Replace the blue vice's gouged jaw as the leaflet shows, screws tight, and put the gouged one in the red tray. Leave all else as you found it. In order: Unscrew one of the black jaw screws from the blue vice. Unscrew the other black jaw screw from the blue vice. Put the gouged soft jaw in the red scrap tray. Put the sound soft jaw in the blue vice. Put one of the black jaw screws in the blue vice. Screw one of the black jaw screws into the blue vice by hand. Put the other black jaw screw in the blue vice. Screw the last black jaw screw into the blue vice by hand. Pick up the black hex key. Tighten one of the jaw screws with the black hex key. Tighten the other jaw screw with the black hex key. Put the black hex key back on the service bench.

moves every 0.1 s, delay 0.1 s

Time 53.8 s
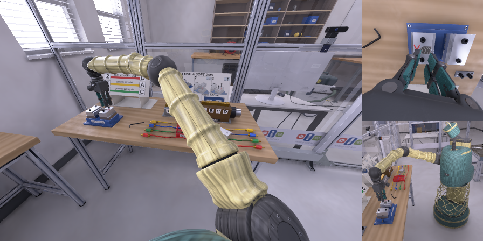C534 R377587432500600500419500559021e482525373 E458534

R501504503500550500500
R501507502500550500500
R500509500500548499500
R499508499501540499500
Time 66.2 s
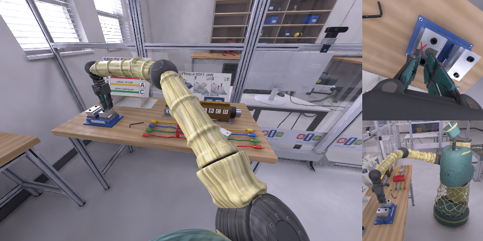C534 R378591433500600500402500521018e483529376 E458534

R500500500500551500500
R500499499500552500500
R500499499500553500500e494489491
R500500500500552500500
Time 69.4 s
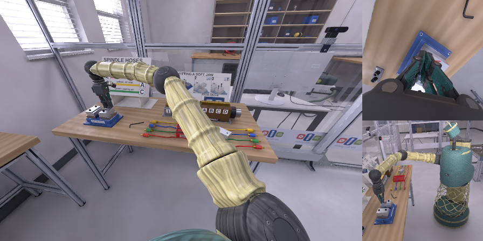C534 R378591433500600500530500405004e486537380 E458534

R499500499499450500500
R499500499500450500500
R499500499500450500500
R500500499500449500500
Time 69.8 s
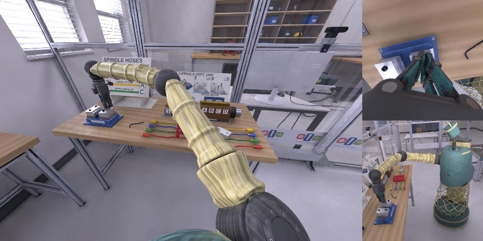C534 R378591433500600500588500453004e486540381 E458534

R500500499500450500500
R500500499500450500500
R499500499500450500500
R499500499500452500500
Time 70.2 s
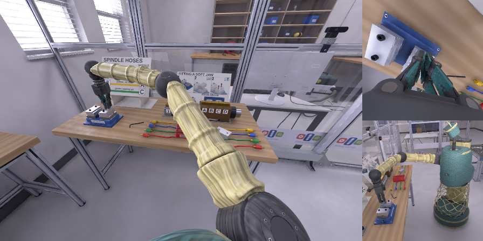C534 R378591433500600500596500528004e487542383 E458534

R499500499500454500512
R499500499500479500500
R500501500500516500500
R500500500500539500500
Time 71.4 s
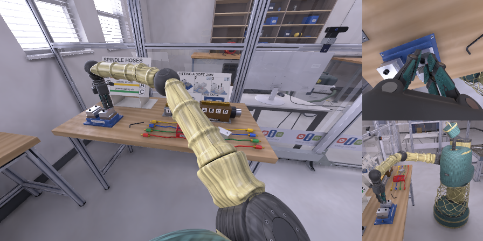C534 R378591433500600500555500417018e486538381 E458534

R500500500501550500500
R500499500501550500500
R500499500500550500500
R500500500500551500500
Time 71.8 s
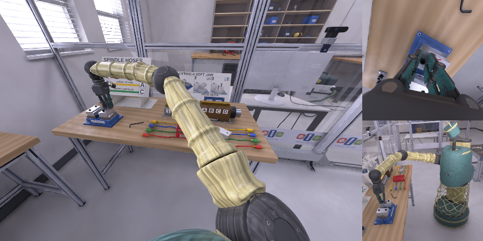C534 R378591433500600500481500402018e485535379 E458534

R500500500500550500500e498490495
R500499499500550500500
R500498499500550500500
R500500500501550500500
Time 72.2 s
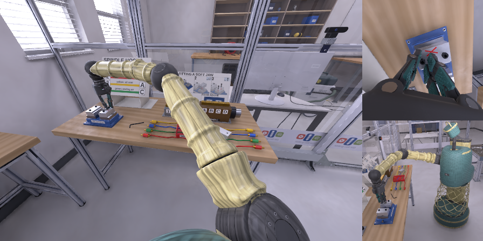C534 R378591433500600499418500443018e484532377 E458534

R500500500501550500500
R500499499500550500500
R500499499500551500500
R500500500500551500500
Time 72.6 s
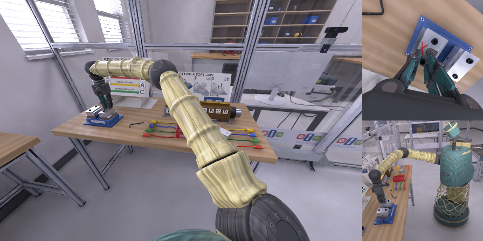C534 R378591433500600500402500518018e483529375 E458534

R500500500500551500500
R500499499501552500500
R500499499501552500500
R500499500500552500500e494490491
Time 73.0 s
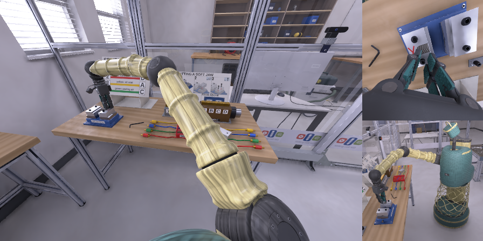C534 R378591433500600500444500583018e482525373 E458534

R500500500500551500500
R500500500500547500500
R500500499500524500482
R500499500500488500500
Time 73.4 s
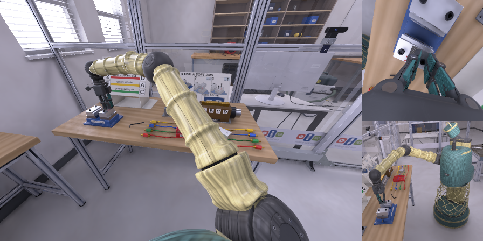C534 R378592433500600500502500600015e480522370 E458534

R500499500500462500500
R500499500500451500500
R500499500500448500500
R500499500500447500500
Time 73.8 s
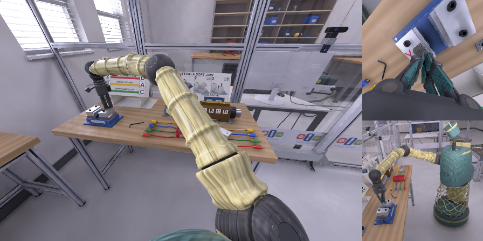C534 R378591433500600500438500579007e482525373 E458534

R500499500500448500500
R500499499500448500500
R500499499500449500500
R500499499499450500500
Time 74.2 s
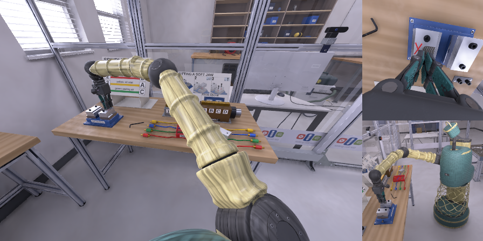C534 R378591433500600500401500510007e484529376 E458534

R500499500499450500500
R500499500499450500500
R500499499500450500500
R500499499500450501500e502503503
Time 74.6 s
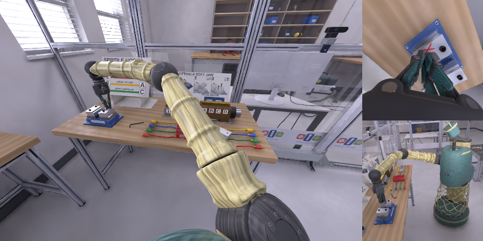C534 R378591433500600500422500438007e485532378 E458534

R500499499499450500500
R500499499500450500500
R500499499500449500500
R500499500499449500500
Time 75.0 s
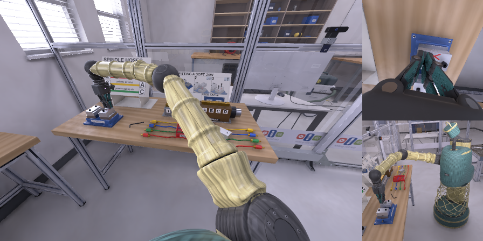C534 R378591433500600500488500401007e485535379 E458534

R500499499499450500500
R500499499500450500500
R500499499500450500500
R500499499500450500500
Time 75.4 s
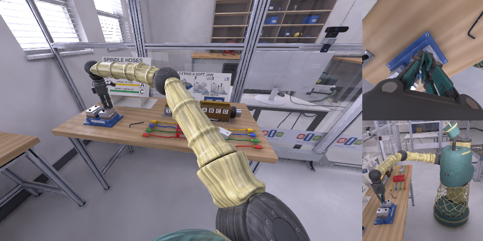C534 R378591433500600500560500420007e486538381 E458534

R499499499500449500500
R499499499500449500500
R499499499500450500500
R500499499500450500500
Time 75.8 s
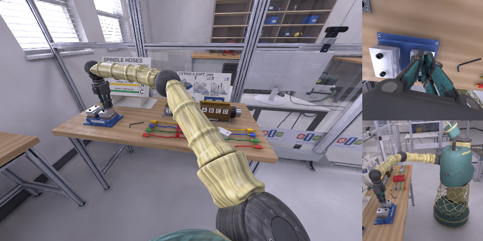C534 R378591433500600500599500486007e486540382 E458534

R500499499500450500500
R499499499500451500500
R499499499500453500500
R499499499500464500500
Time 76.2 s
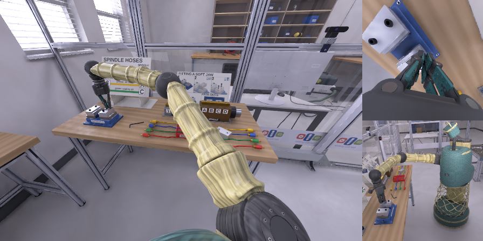C534 R378591433500600500582500557007e487543383 E458534

R499499499500483500500
hold
hold
R500499499500500500500
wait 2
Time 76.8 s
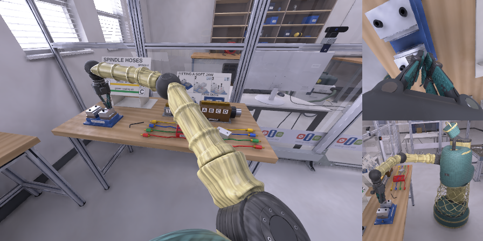C534 R378591433500600500572500569007e487543383 E458534

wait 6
R500499499500519500511
R499499499500538500500
R499499499500546500500e497491496
R500500500500549500500
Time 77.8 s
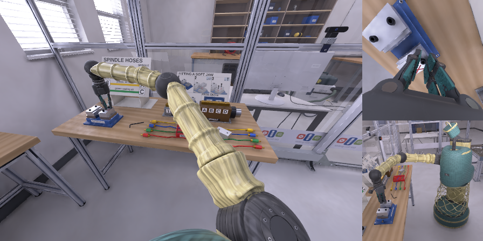C534 R378591433500600500596500529018e487541382 E458534

R501499500500550500500
R500500500500550500500
R500500500500550500500
R500500500500550500500
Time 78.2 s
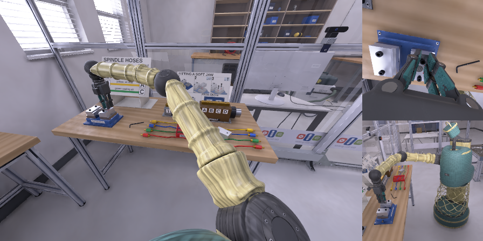C534 R378591433500600500589500454018e486539381 E458534

R500499500500550500500
R500499499500550500500
R500499499501550500500
R500499500501550500500e499491496
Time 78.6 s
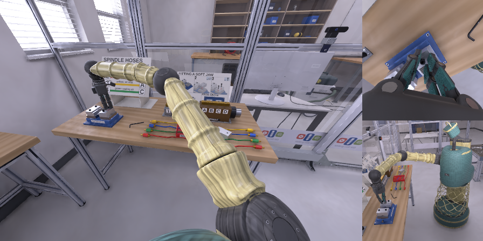C534 R378591433501600500531500405018e485536380 E458534

R500500500500550500500
R500500500500550501500
R500499500500550500500
R500498499500550500500
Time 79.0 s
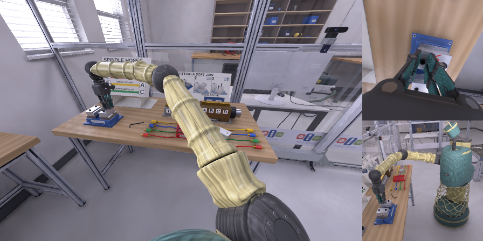C534 R378591433500600499456500410018e485533378 E458534

R499500499501551500500
R500500500501550500500
R500499500500550500500e496490493
R500499499500551500500
